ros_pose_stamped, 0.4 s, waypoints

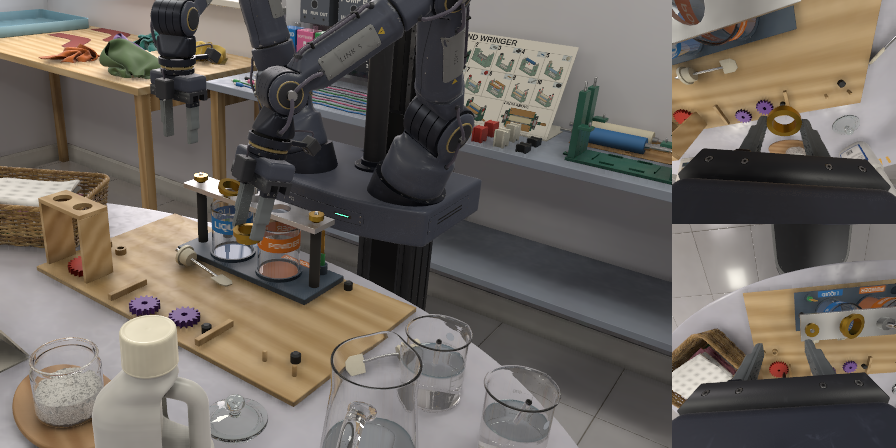R 378 -202 971, 0 0 -100, 0 100 0, 58. L 529 118 917, 25 -9 -96, 32 95 0, 48. Base. Camera 1292 822 1385, -75 -52 -41, -59 81 5
right_pose: {position: {x: 0.3783, y: -0.2021, z: 0.9712}, orientation: {x: 0.001, y: 1.000, z: 0.001, w: 0.001}}
right_gripper: {position: 0.0584}
left_pose: {position: {x: 0.5294, y: 0.1181, z: 0.9166}, orientation: {x: 0.160, y: 0.978, z: -0.023, w: 0.133}}
left_gripper: {position: 0.0480}
base: {forward: 0.0000, left: 0.0000, turn_left: 0.000}

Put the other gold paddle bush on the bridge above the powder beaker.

right_pose: {position: {x: 0.3783, y: -0.2023, z: 0.9713}, orientation: {x: 0.001, y: 1.000, z: 0.000, w: 0.001}}
left_pose: {position: {x: 0.4231, y: 0.0720, z: 0.9238}, orientation: {x: 0.036, y: 0.991, z: -0.007, w: 0.132}}
left_gripper: {position: 0.0380}
base: {forward: 0.0000, left: -0.0001, turn_left: 0.000}
